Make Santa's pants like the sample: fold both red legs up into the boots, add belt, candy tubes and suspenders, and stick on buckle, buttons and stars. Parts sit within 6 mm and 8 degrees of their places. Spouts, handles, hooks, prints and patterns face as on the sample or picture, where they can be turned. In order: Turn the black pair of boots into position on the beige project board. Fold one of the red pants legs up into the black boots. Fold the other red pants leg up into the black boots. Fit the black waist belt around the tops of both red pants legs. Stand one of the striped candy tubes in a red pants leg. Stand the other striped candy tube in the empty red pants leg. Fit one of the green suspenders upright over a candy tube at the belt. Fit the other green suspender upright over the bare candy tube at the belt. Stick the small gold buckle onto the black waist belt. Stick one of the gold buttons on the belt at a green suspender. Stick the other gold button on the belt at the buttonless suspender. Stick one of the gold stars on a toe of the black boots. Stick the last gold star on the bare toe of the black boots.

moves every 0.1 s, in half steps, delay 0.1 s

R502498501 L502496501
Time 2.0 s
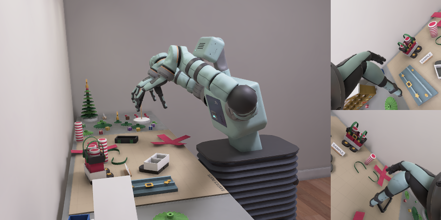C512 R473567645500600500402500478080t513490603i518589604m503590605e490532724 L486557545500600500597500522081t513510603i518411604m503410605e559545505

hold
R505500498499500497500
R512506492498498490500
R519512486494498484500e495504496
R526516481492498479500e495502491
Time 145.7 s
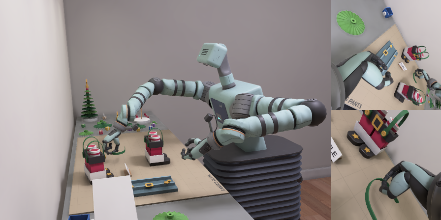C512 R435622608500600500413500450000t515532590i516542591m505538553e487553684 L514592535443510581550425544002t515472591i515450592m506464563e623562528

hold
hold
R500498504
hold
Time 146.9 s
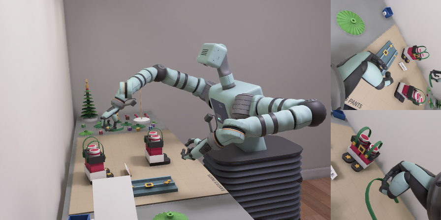C512 R435587608502600491413497450000t515532590i516542591m505538553e491537689 L514592535443510581550425544002t515472591i515450592m506464563e623562528

R502410505488500497500
R500424504485500496500
R498438504480500496500
R498458504476502494500
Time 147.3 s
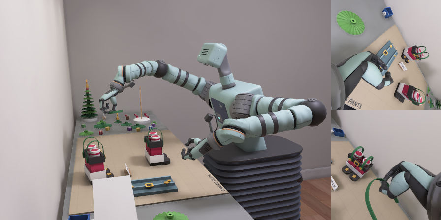C512 R435572608505598479413494451000t515532590i516542591m505538553e492533693 L514592535443510581550425544002t515472591i515450592m506464563e623562528

R500474504472502494500
R500486504468500493500e490510533
R498496504465500491500
R498500504465500491500
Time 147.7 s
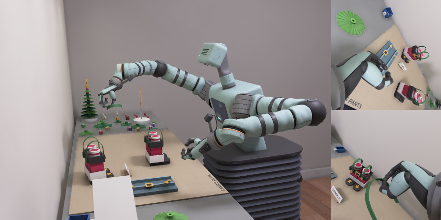C512 R434569608510589456412487454000t515532590i516542591m505538553e490535701 L514592535443510581550425544002t515472591i515450592m506464563e623561528

R498500504465502491500
R502500505463502490500
R508500506462500492500
R517500507464500493500
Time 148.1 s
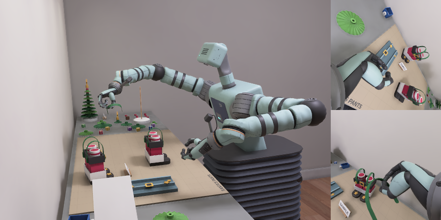C512 R435570607514575436411481458000t515532590i516542591m505538553e488541709 L514592535443510581550425544002t515472591i515450592m506464563e623561528

R525500508465502491500
R535502509465502491500e504494530
R546504509465498491500e525452507
R554508510465498491500e534422482 Le494502498
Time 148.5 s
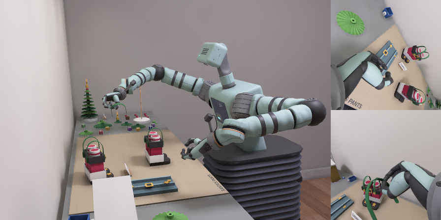C512 R441570608518554418409476465000t515532590i516542591m505538553e490536715 L514592535443510581550425544002t515472591i515450592m506464563e623561528

R559512515465500491500e526448485
R557526518465502491500e504496502
R559528519463500490500e489522510
R566540520463500490500
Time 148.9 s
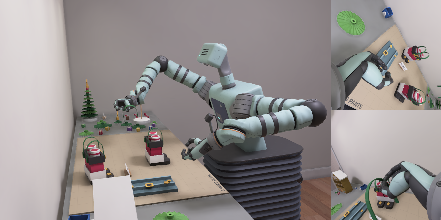C512 R454574611520529407408474472000t515532590i516542591m505538553e493531714 L514592535443510581550425544002t515472591i515450592m506464563e623562528

R571546517465502491500
R574550516464500493500
R572550516464500493500
R545530511476500494500
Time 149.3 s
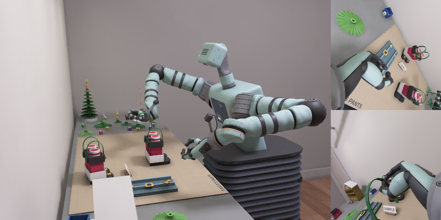C512 R471586614519501402406473481000t515532590i516542591m505538553e487546717 L514592535443510581550425544002t515472591i515450592m506464563e623562528

R517508505
hold
hold
hold
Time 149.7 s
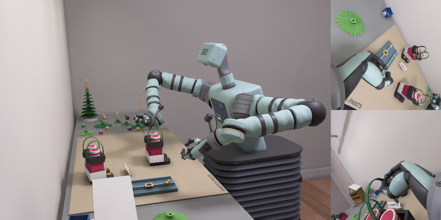C512 R472586615520499402406473481000t515532590i516542591m505538553e486548717 L514592535443510581550425544002t515472591i515450592m506464563e623562528

hold
R501498503
R501498503
R502498501
R502498501
hold
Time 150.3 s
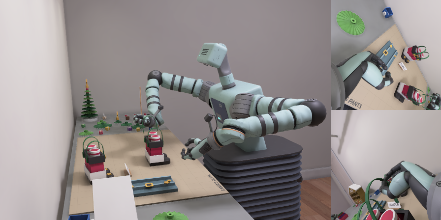C512 R471586614520499402406473481000t515532590i516542591m505538553e486549716 L514592535443510581550425544002t515472591i515450592m506464563e623562528

hold
R502506501e498504490
R502514501500504500500e496508485
R502516501
R502512501
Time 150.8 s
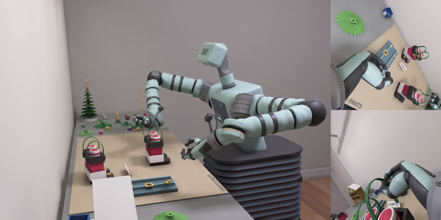C512 R471589614518499402405473482000t515532590i516542591m505538553e485550715 L514592535443510581550425544002t515472591i515450592m506464563e623562528

R504506502
R506502502
R507500503
R508500506
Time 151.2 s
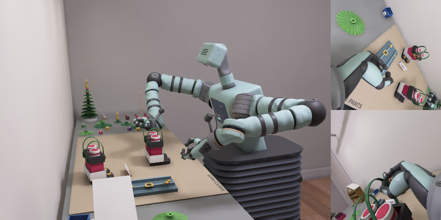C512 R472591614518499402405473483000t515532590i516542591m505538553e485551714 L514592535443510581550425544002t515472591i515450592m506464563e623562528

R507500505
R505502504
R504504502
R502504501
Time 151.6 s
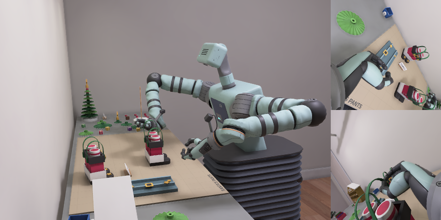C512 R473592614518499402405473483000t515532590i516542591m505538553e485552714 L514592535443510581550425544002t515472591i515450592m506464563e623562528

R499504502
R499502502
R499500502
R497498501
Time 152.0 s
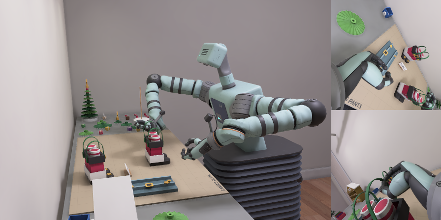C512 R472593614518499402405473483000t515532590i516542591m505538553e484553714 L514592535443510581550425544002t515472591i515450592m506464563e623562528

R499498502498500504500
R504500502497502507500
R506500502498502510500
R507500503497500512500
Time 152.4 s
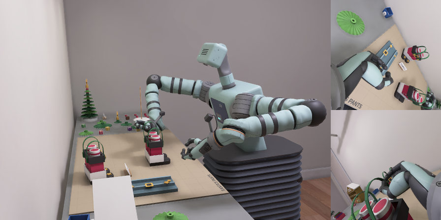C512 R472594614517499402406470484000t515532590i516542591m505538553e484555714 L514592535443510581550425544002t515472591i515450592m506464563e623562528

R509502504497500512500
R509504504498500510500
R507502505498500506500
R505502504498500506500
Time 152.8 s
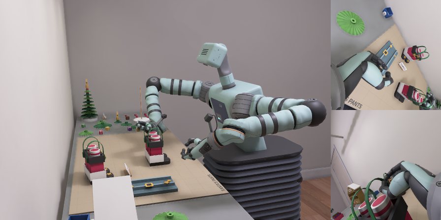C512 R474595614518499402409462484000t515532590i516542591m505538553e483558714 L514592535443510581550425544002t515472591i515450592m506464563e623562528

hold
hold
hold
R503498503t500503498i501497498
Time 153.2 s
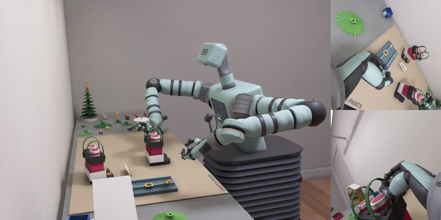C512 R474595615518498402410460485000t515532590i516542591m505538553e483559714 L514592535443510581550425544002t515472591i515450592m506464563e623562528

Rt500499500i500499500
Ri500501500
Rt500498500i499502500
Rt500498500i500503500
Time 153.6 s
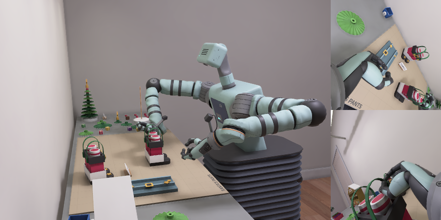C512 R474595615518498402410460485000t515531590i516543592m505538553e483559714 L514592535443510581550425544002t515472591i515450592m506464563e623562528

Rt500497500i500503500
Rt500495500i500504500
Rt499494500
Rt499494500
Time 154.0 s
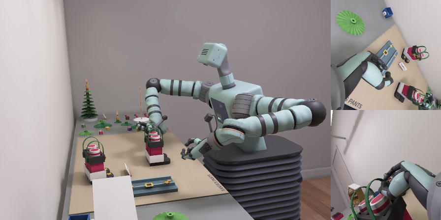C512 R474595615518498402409460485003t516527590i516548591m505538553e483559714 L514592535443510581550425544002t515472591i515450592m506464563e623562528

hold
R502498505
R500498511t498497501
R499498517
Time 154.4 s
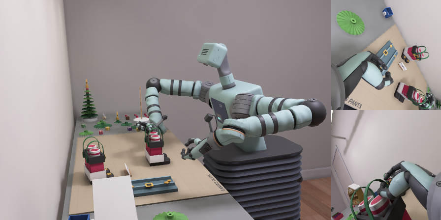C512 R474595616518498402409460484006t516525590i516548592m505538553e484559715 L514592535443510581550425544002t515472591i515450592m506464563e623562528

R499498523
R494500539t498499500e505494524
R491500557
R492498553t498501500i499501500m500500501
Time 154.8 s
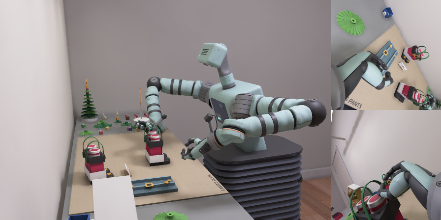C512 R472595625517498402409460485007t514524590i516548592m505538553e485557722 L514592535443510581550425544002t515472591i515450592m506464563e623562528

R498496530t500503500i499502500m500499504
Rt501505500m500498506
Rm500499506
Ri500501500m500500503
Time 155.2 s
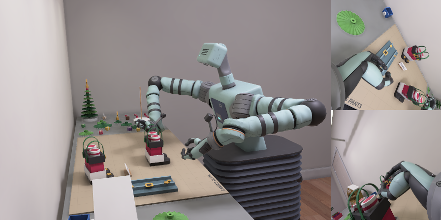C512 R472595627517498402409460485002t515528590i515550592m505536559e486557725 L514592535443510581550425544002t515472591i515450592m506464563e623562528

Rt500501500m500500502
R501498503m500500502
hold
Rm500500502
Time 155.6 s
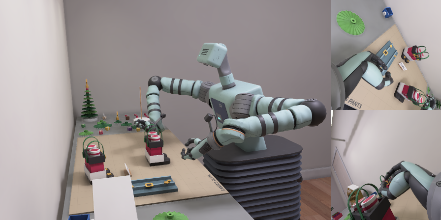C512 R472596627518498402410460485002t515529590i515551592m505536561e486557725 L514592535443510581550425544002t515472591i515450592m506464563e623562528

hold
Rm500501501 L499498502494506504500t499506500i499494500
L495500502483514508500t499511501i499489500
L491500501477520512500t499512500i499488500
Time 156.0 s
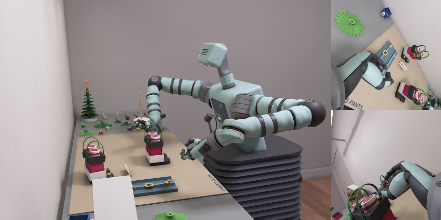C512 R472595627517498402410460485002t515529590i515551592m505537562e486557725 L513593535448514584556431546013t514478591i514442592m506464563e622563527

L489502500475524513500
L489502500474524515500
L491502501474524515500t500502500
L493502501475522513500
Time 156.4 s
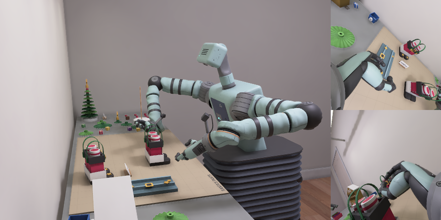C512 R472596627517498402409460485002t515529590i515551592m505537562e486557725 L511595535460524589570445546021t514484591i514437592m506464563e617564525

L491500501475522513500
L490500502475522513500
L490502502477522514500
L492502503477524514500
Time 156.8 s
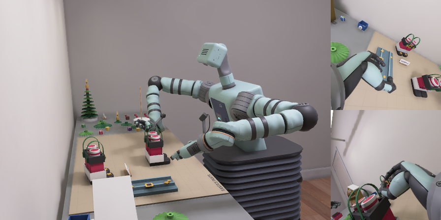C512 R472596627517498402409460485002t515529590i515551592m505537562e486557725 L509596535473538589582461542022t514485591i514437592m506464563e613565522

L493500501475524513500e478504491
L490500502474522515500
L490502502474522515500
L492502503475522513500
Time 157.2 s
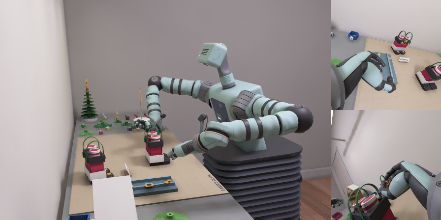C512 R472596627517498402410460485002t515529590i515551592m505537562e486557725 L507598535484554583593480531022t514485591i514437592m506464563e608565521

L492500503475524513500e471478492
L492500503475524513500
L492502503475522513500e472470494
L492502503475522513500
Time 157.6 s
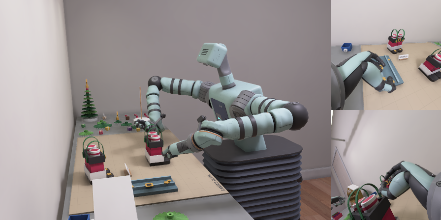C512 R472596627517498402409460485002t515529590i515551592m505537562e486557725 L505600534492568573598494516022t514485591i514437592m506464563e604561520

L493502506477522514500e476474496
L493500506476524516500e473472497
L494500504474524515500e475474498
L492502503475522513500
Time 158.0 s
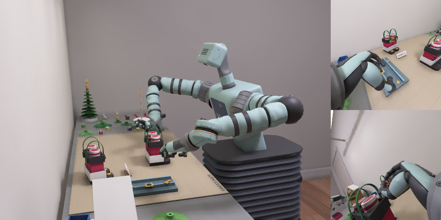C512 R472596627517498402409460485002t515529590i515551592m505537562e486557725 L503601534496580560600506498022t514485591i514437592m506464563e599556519

L492502503475522513500
L493502506475524513500e478478501
L493502506475524513500
L493502506475522513500
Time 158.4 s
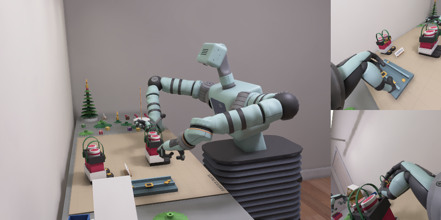C512 R472595627517498402410460485002t515529590i515551592m505537562e486557725 L501603534497588547597513481022t514485591i514437592m506464563e595553519

L494502504477522514500
L494502504477524514500
L494504504475522513500
L494504504475522513500
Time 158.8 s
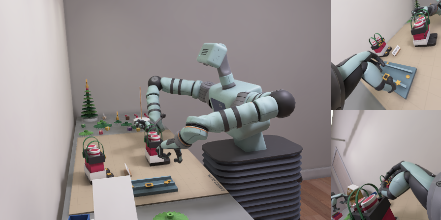C512 R472596627517498402409460485002t515529590i515551592m505537562e486557725 L499605534494596528590518460022t514485591i514437592m506464563e593551519

L493504506477524514500
L491504505477526512500
L488506503479526508500
L481510503482528507500
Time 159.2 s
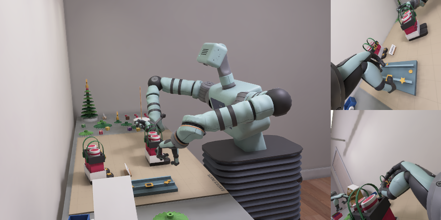C512 R472595627517498402410460485002t515529590i515551592m505537562e486557725 L497607534490598515580517442022t514485591i514437592m506464563e589549519

L478512501485530504500e447496497
L476512500488530502500e446516494
L475516502492528499500e447530492
L476516500494528498500e449538493
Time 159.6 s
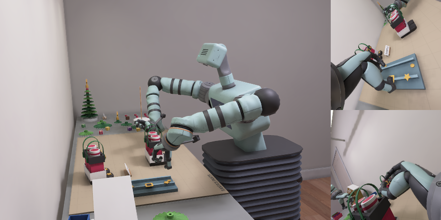C512 R472596627517498402409460485002t515529590i515551592m505537562e486557725 L491610533491599508564512424022t514485591i514437592m506464563e578551518

L474516500495530496500e438538497
L470518500493532495500e429542502
L465518500491534496500e424544509
L465520500491536496500e425544513
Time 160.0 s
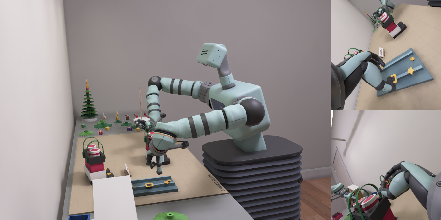C512 R472596627517498402409461485002t515529590i515551592m505537562e486558725 L484615533497600505544506410022t514485591i514437592m506464563e565560518

L478522501491534496500e435542515
L490532502491532496500e444546515
L497520503494522498500e465530511
Le484514506
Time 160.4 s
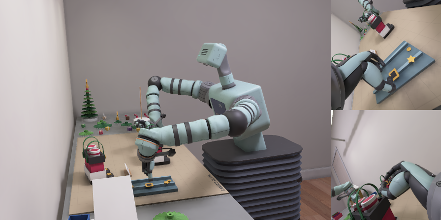C512 R472596627517498402409460485002t515529590i515551592m505537562e486557725 L481621533500600501523501403022t514485591i514437592m506464563e554568521

hold
hold
hold
hold
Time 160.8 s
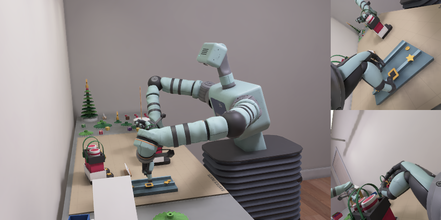C512 R472595627518498402410460485002t515529590i515551592m505537562e486557725 L481621533500600500522500403022t514485591i514437592m506464563e554568521

hold
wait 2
L504496502
L503496499
L502496501
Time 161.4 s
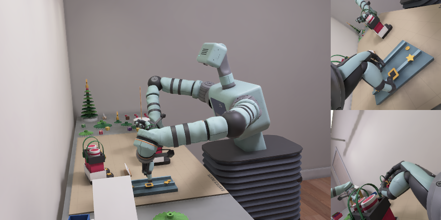C512 R472595627518498402410460485002t515529590i515551592m505537562e486557725 L481621533500600500522500403022t514485591i514437592m506464563e554568521

hold
hold
L507508503
L514518504e503520497
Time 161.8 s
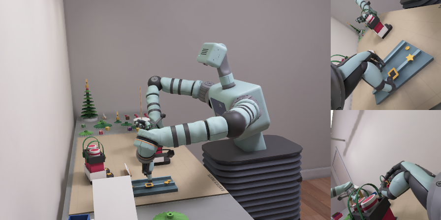C512 R472596627518498402410460485002t515529590i515551592m505537562e486557725 L481622533500600500522500403022t514485591i514437592m506464563e555568521

L512518503e505522498
L507514503
L503512503
L501510503
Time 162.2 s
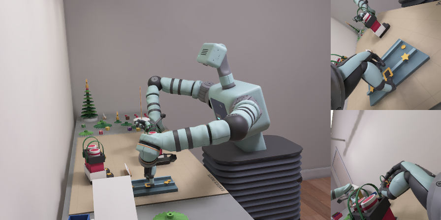C512 R472595627517498402410460485002t515529590i515551592m505537562e486557725 L483626533500600500522500403022t514485591i514437592m506464563e556571520

hold
hold
hold
Lt500495500i500505500
hold
